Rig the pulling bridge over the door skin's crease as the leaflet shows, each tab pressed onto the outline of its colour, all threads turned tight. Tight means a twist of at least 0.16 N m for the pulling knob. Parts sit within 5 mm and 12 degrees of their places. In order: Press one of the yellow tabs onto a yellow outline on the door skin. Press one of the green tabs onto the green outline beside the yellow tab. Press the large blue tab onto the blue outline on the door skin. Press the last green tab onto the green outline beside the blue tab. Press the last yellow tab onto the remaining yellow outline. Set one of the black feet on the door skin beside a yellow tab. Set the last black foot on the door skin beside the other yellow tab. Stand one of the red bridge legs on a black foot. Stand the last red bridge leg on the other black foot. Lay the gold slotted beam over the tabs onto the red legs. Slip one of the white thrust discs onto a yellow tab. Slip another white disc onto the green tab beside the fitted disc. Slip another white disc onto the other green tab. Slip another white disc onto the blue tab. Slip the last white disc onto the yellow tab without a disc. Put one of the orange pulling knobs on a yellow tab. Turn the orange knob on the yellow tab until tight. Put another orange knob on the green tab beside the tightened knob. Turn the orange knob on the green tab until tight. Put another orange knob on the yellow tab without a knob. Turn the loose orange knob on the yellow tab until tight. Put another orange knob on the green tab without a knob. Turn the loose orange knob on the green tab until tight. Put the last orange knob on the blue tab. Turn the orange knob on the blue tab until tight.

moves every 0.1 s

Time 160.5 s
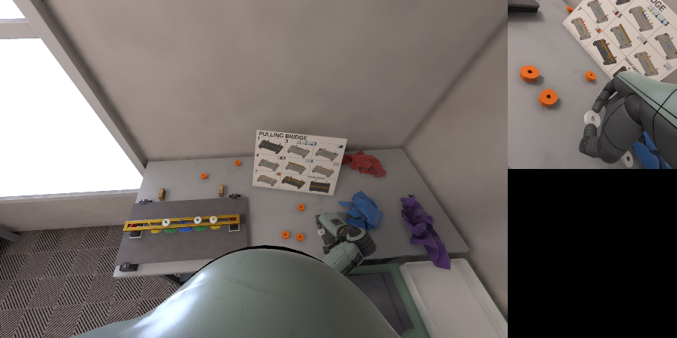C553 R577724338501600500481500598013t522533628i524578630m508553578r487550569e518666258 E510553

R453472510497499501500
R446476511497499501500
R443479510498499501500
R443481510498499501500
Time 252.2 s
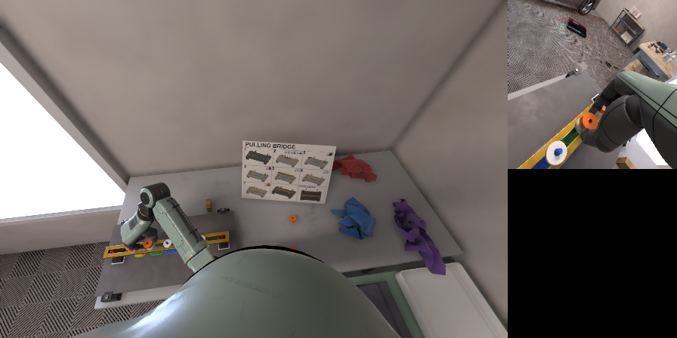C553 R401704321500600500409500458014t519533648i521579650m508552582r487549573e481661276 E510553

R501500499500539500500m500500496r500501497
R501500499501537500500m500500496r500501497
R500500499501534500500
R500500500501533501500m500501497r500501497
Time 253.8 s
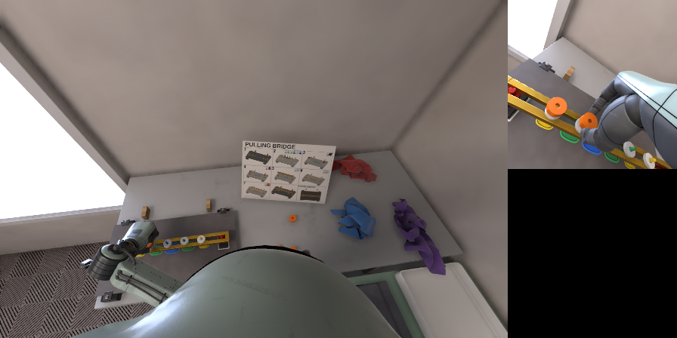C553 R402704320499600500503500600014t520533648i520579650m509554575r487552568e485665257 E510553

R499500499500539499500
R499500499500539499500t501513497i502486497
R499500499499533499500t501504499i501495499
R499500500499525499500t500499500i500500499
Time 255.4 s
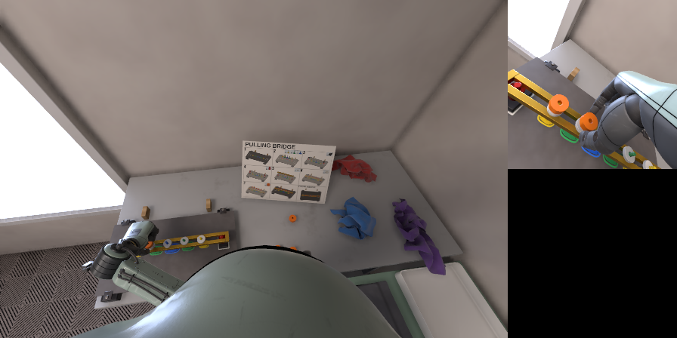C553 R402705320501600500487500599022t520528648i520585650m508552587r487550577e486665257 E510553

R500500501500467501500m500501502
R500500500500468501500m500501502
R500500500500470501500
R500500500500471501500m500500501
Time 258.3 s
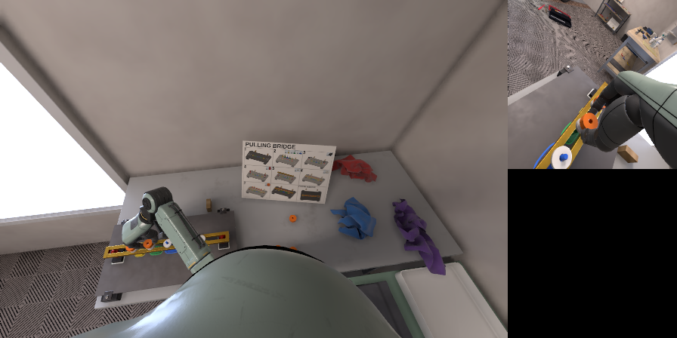C553 R401705321501600500403501474013t518533648i521578650m508552582r487548573e485663271 E510553

R500500500501535501500
R500500500501533500500m500500496r500501497
R501500500501532500500
R501500500501531500500m500501497r500501497
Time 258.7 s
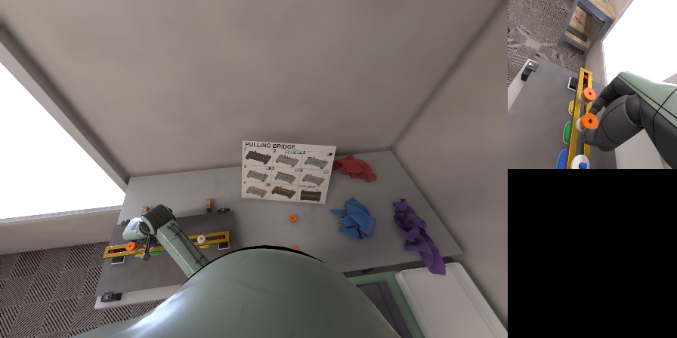C553 R402705321500600500404500526013t518533649i521578650m508552578r487550570e493666260 E510553

R500500499500530500500
R501500499500530500500
R501500500501529500500t505520495m500501499r500502499
R500500499501529500500
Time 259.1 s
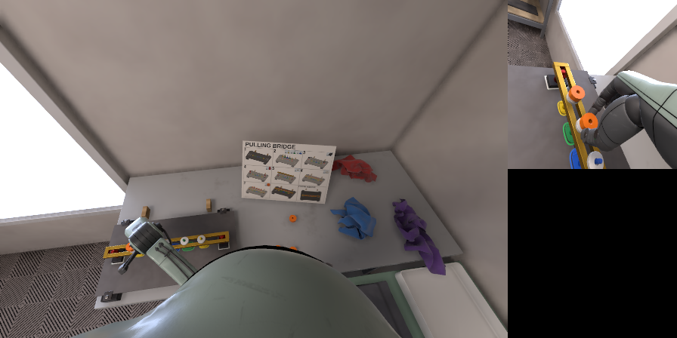C553 R402705321500600499422500563014t518533649i521578650m508553576r487550568e496667255 E510553

R500500499501530500500
R500500499500530499500
R500500499500531499500
R500500499500533500500
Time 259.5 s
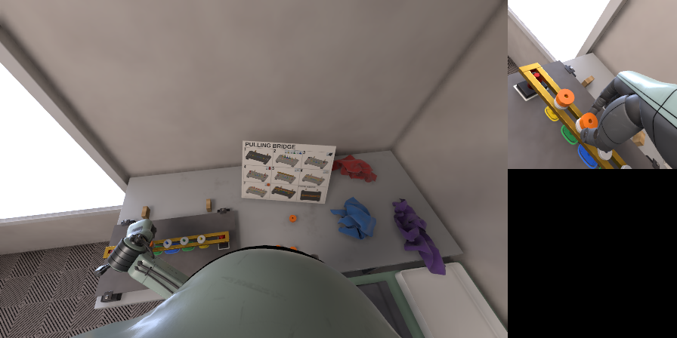C553 R402705320500600500464500593014t519533649i521579650m508554575r487552567e492666255 E510553

R500500499500534500500
R500500499500535499500
R499500499499538499500
R499500500499541499500t504519495i502482495
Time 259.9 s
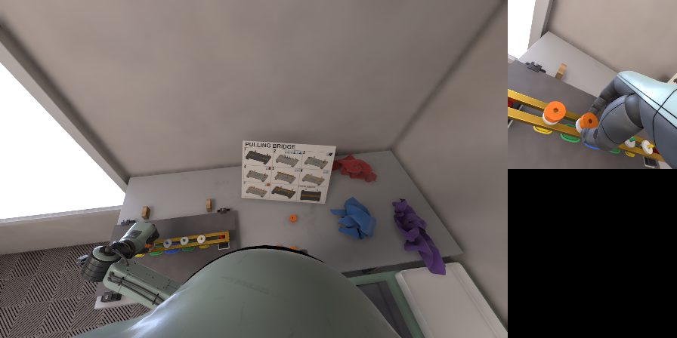C553 R402705320499600501511500599014t519533649i521579650m508554575r487552567e480664258 E510553

R499500499500537499500t502509498i501491498
R499500499500528498500t501500500i501500500
R500500500499517498500t500499500i501500500
R500500500499507499500i500500499
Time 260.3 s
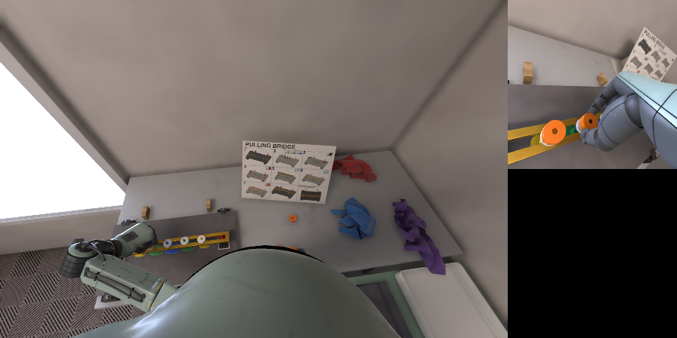C553 R402705320500600501559499581017t519532649i521580650m508554575r487552567e467659262 E510553

Rt500499500i499500500
R501500499499500500500t501498500i500501500
Rt501494500i499505500m500500501r500499501
R500500500t501496500i499505500m500499507r500498506
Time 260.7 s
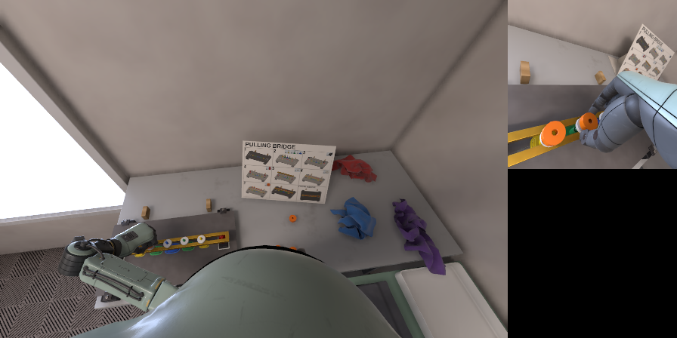C553 R402705320500600500560500580020t519529649i521582650m508554575r487552568e467659263 E510553

Rr500497508
R500500500500495500500i499501500m500500507r500497508
R500500500500484500500i500499500m500500507r500499506
R501500500500474500500m500500506r500500504
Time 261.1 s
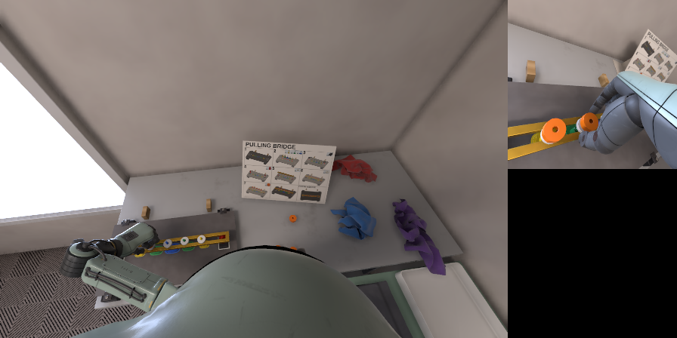C553 R402705320500600500550500587024t520527649i520586650m508553584r487548577e470660261 E510553

R501500500500465500500m500499504
R501500500500460500500m500500502
R501500500500461501500m500500502r500500501
R500500500500464501500
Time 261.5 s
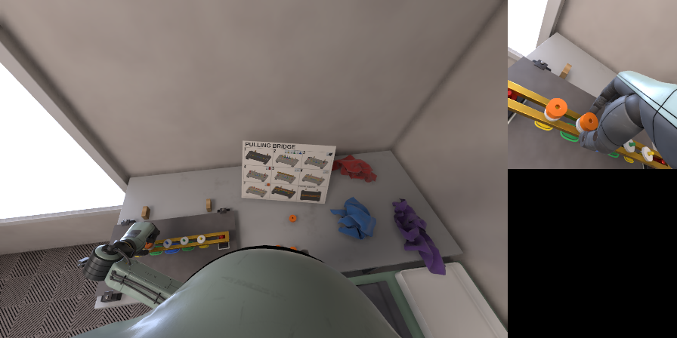C553 R402705320501600500503500600023t520526649i520585650m508552588r487549579e484665257 E510553

R500500501500465501500
R500500501500467501500
R500499500500469501500
R500500500500470501500
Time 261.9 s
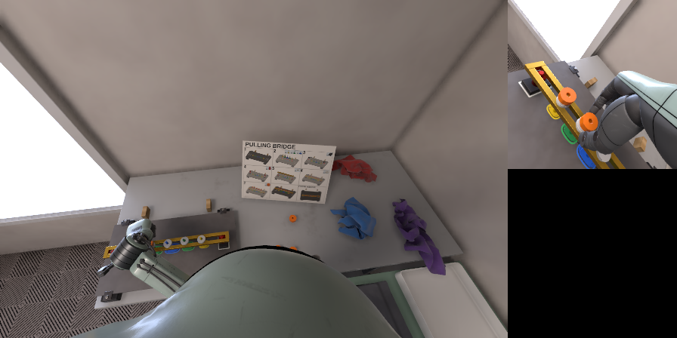C553 R402705320501600500447501585023t520526649i520585650m508552590r487549580e494667255 E510553

R500500500500471501500
R500500500500471501500
R500500501500470501500
R500500501499470501500
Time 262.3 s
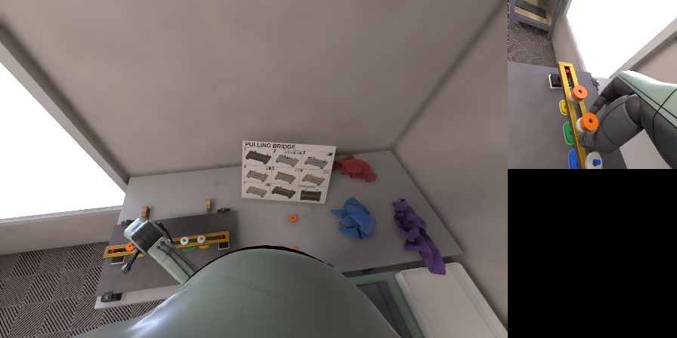C553 R402705321500600501415500552023t520526649i520585650m508552590r487549580e495667256 E510553

R500500500499470500500
R500500500499469500500
R499500500499468500500
R499500501499467500500
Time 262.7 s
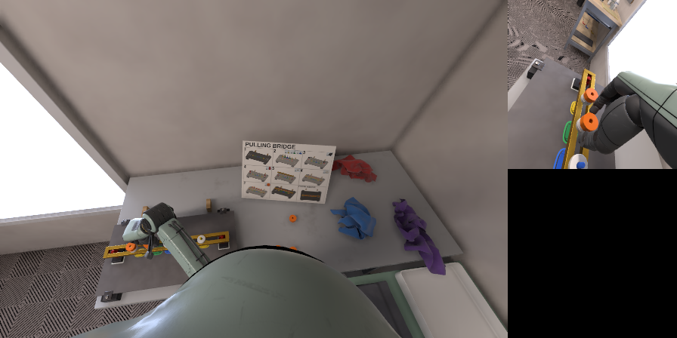C553 R402705321500600501401500513023t520526649i520585650m508552590r487549580e491665263 E510553

R500500501499464500500
R500499500499461499500
R500499500500465499500t500502500i500498500
R499500500499472500500t500506499i500494499m500500498r500500499
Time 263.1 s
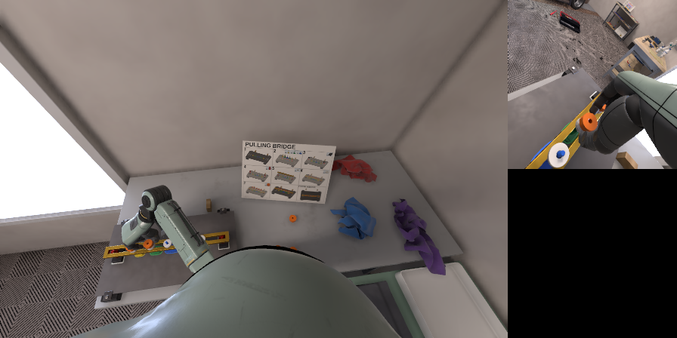C553 R401705321500600501412500453023t520527649i520585650m508552590r487549580e482661275 E510553

R500500500499482500500t500502500i500498500m499500500r500499500
R501499500499493499500t500503500i500496500
Rt500503500i501496500m500500501r500500501
R500500499500500500500t500504500i501494500
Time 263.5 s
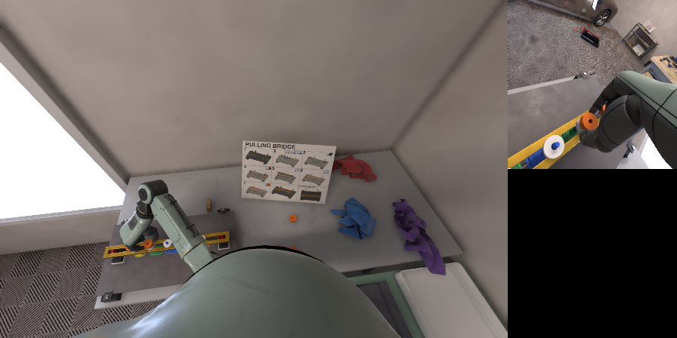C553 R401705321500600500421500439017t520530649i520581650m508552589r487548580e479659279 E510553

R500500500t500501500i500497500
Rt501508498i501491498m500500498r500500498
Rt501515496i502484495m500500496r500500496
Rt502519495i503481494
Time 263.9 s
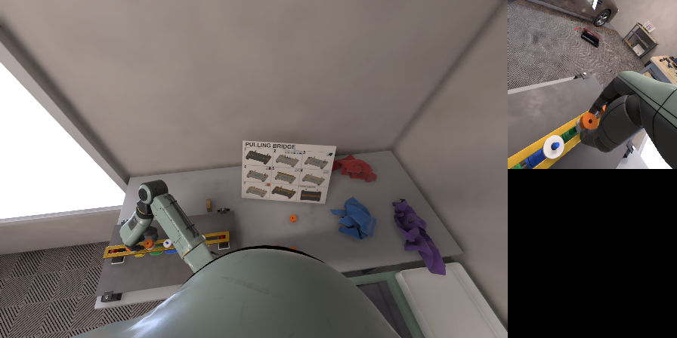C553 R401705321500600500421500439015t520532648i520579650m508552587r487549577e479659279 E510553

R500500500500506500500m500500496r500500496
R501500500500516500500t502519495i503481494m500500496r500500497
R501500500500526500500m500500496r500500497
R501500500500534500500m500500496r500500497
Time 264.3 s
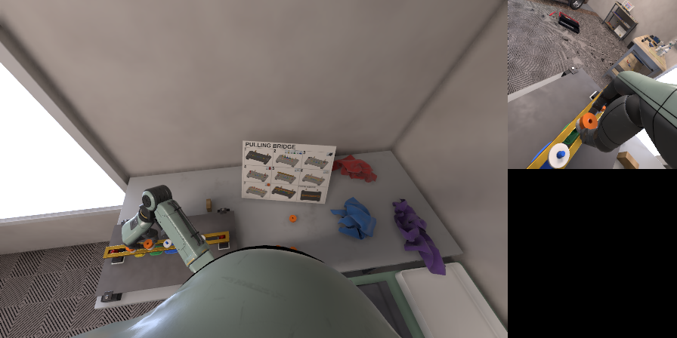C553 R401705321500600500409500459014t519532648i521579650m508552582r487549574e483661274 E510553

R501500499500538500500
R501500499501536500500m500500496r500501497
R501500499501533500500
R501500499501532500500m500501497r500501497
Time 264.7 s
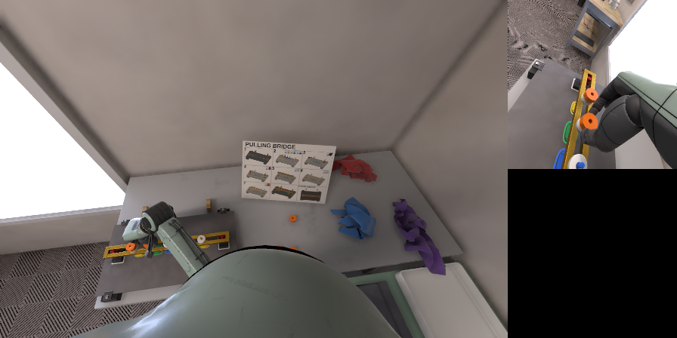C553 R402705321500600500402500518014t519532648i521579650m508553578r487549570e491665262 E510553

R501500499501532500500
R501500499501531500500t503519495m500501498r500501498
R501500499500530500500
R500500499500530500500
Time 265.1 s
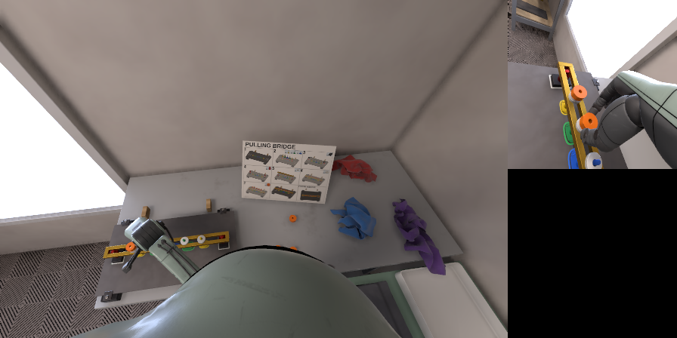C553 R402705321500600499421501561015t519533648i520579650m508554575r487551568e495667256 E510553

R500500499501530500500r500501499
R500500499501530500500
R500500499501530500500
R500500499500530499500
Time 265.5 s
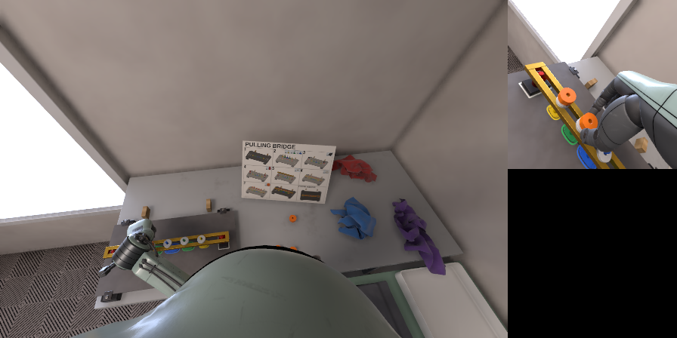C553 R402705321499600500457500590015t519533648i520579650m508554575r487551567e494667255 E510553

R500500499500532499500
R499500499500534499500
R499500499500536499500
R500500499500538499500
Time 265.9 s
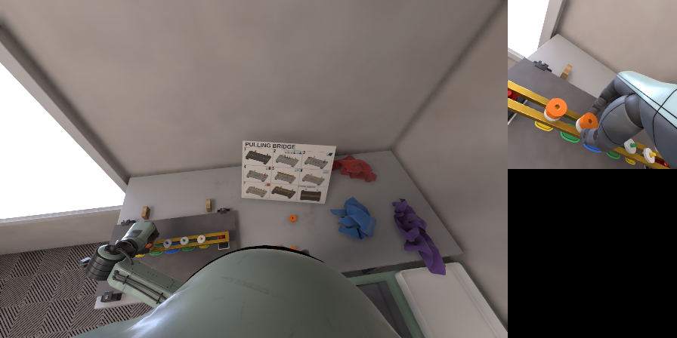C553 R402705321499600500502500600015t519532648i520579650m508554575r487551567e484665257 E510553

R499500499500540499500
R499500499500537499500t502511498i502489498
R499500499500530499500t500501500i500499500
R499500499500520499500t500499500i500501500
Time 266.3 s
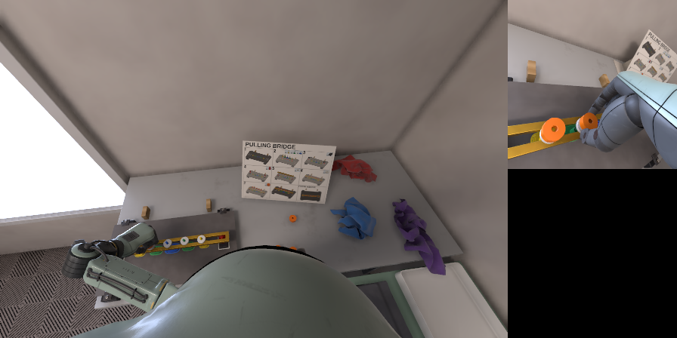C553 R402705320499600501553500585016t519532648i521580650m508554575r487551567e470660262 E510553

R500500500499509499500
Rt501499500
Rt501499500i500500499
Rt501496500i499503500
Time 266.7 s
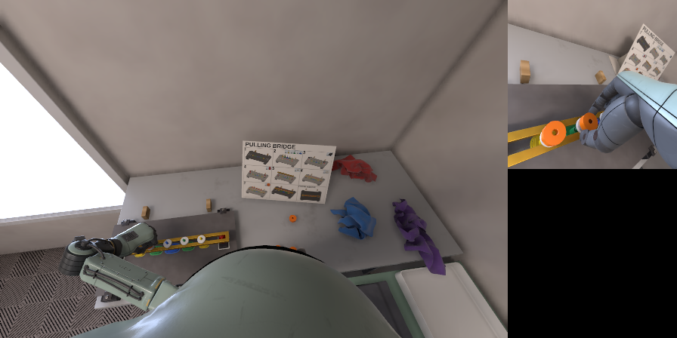C553 R402705320500600500560500580019t519530649i520582650m508554575r487551567e467659263 E510553

Ri499504500
R500499500500498500500
R500500500500488500500t500499500m500499506r500498505
R500500500500477500500m500499507r500499506
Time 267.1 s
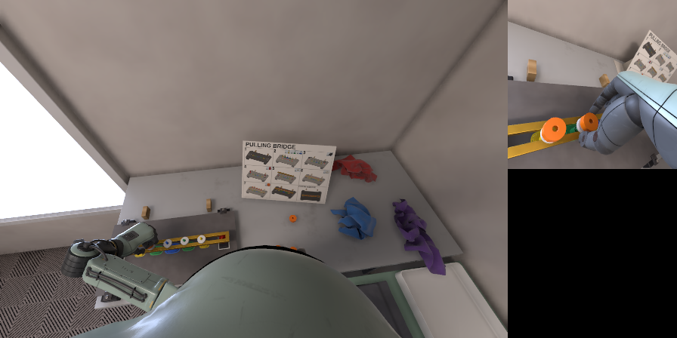C553 R402705320500600500553500585023t519527648i520585650m508553576r487551568e469660262 E510553

R501500499500468500500m500501509r500500508
R501500500500461501500m499500507r500499507
R501500500500461501500m499500506r500499506
R500500500501463501500m500499504r500498504
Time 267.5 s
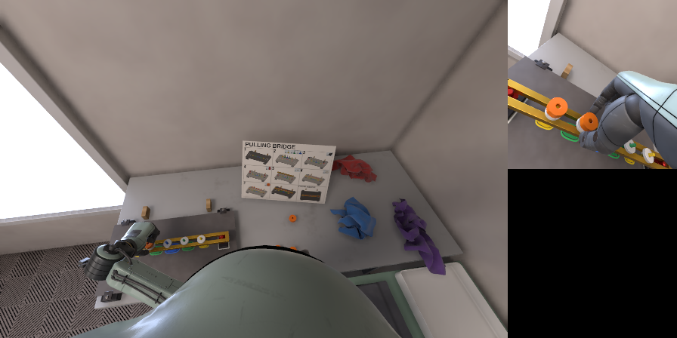C553 R402705320501600500494500600024t519526648i520586650m508553587r487549578e483665258 E510553

R500500500501465501500
R500500500500467501500m500500502
R500500500500469501500
R500500501500470501500
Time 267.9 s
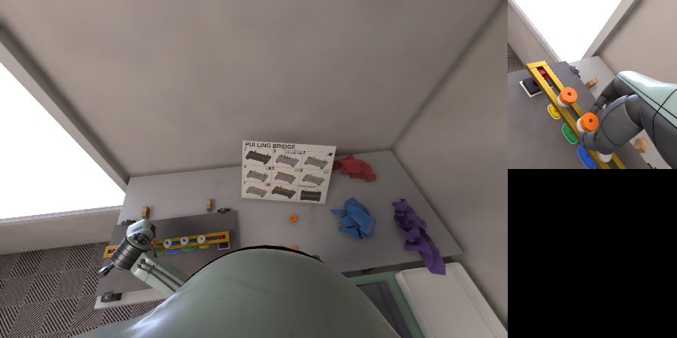C553 R402705320501600500451500587023t519526648i520586650m508552589r487548580e493667255 E510553

R500500501500470501500
R500500500500470501500
R500500500500471501500
R500500501499471500500
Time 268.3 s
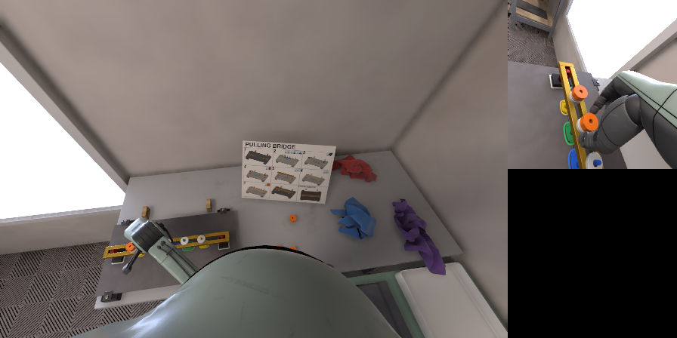C553 R402705321500600501414500552023t519526648i520586650m508552589r487548580e496667256 E510553

R500500501499470500500
R500500500499469500500
R500499500500469500500
R500500500499468500500
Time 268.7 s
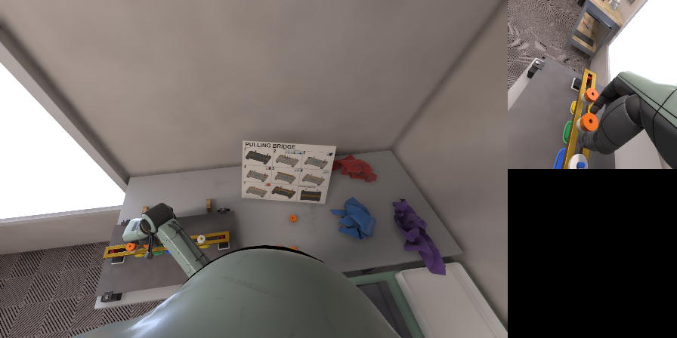C553 R402705320500600501400500506023t519526648i520586650m508552589r487548580e492666262 E510553

R500500500499465500500
R499499501499462500500i500499500
R499500501499466500500
R500500501499474499500t501505499i501494499m500500499r500500499
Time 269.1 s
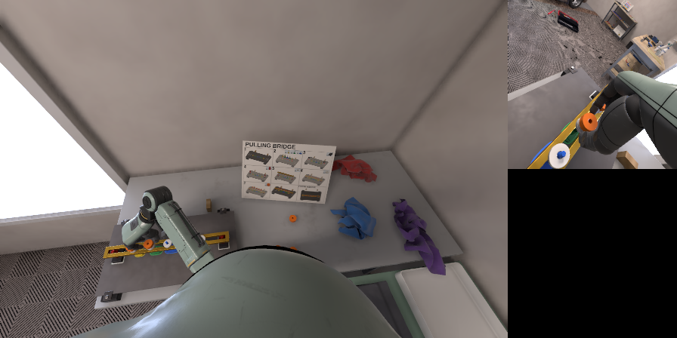C553 R401705321499600501411500455023t519527648i520585650m508552589r487548580e484662273 E510553

R500499500499484499500t500501500i500498500m500500501r500501500
R500499499t500504500i500495500r500500501
Rm500500501r500500501
R501500500500500500500t500503500i501495500
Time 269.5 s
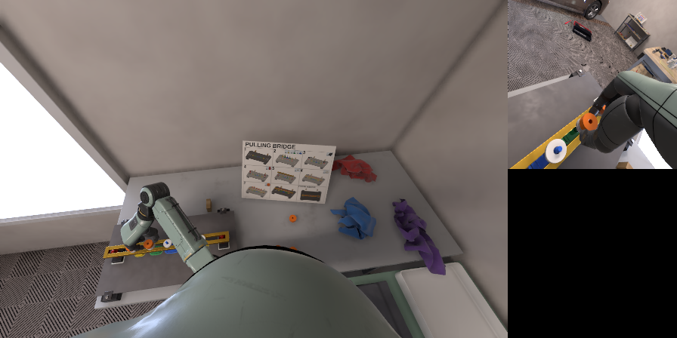C553 R401705321500600500415500447017t520530648i520581650m508552590r487548580e480660277 E510553

Rt500503500i501495500
R500500500t500504500i500499500
Rt500503500i500495499m500500499r500500499
Rt500510498i501488497m500500497r500500497
Rt501517495i502481494m500499496r500500496
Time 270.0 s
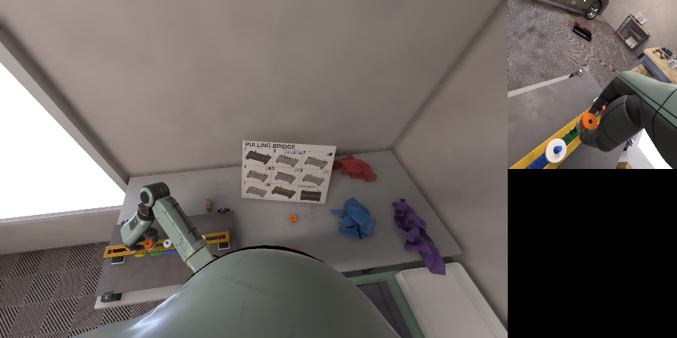C553 R401705321500600500416500446015t520532649i520579650m508552589r487548579e480660277 E510553

Rt502518495i503481494m500500496
R500500500500507500500t502519495i503480494m500500496r500500496
R500500500500517500500m500500496
R501500500500526500500m500500496r500500497
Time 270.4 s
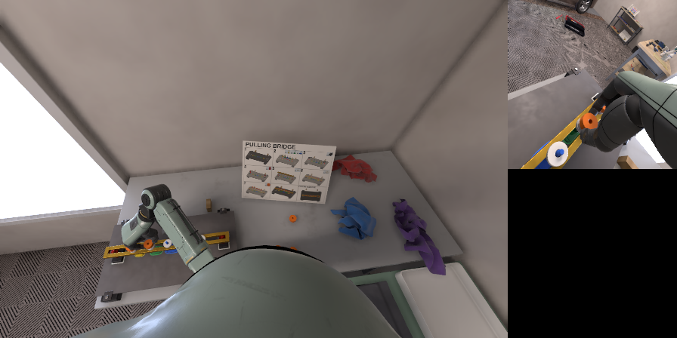C553 R401705320500600500411500454013t519532648i520578650m508552584r487548575e483661274 E510553

R501500500500533500500m500500496r500501497
R501500500500536500500
R501500500501535500500m500500496r500501497
R501500500501533500500
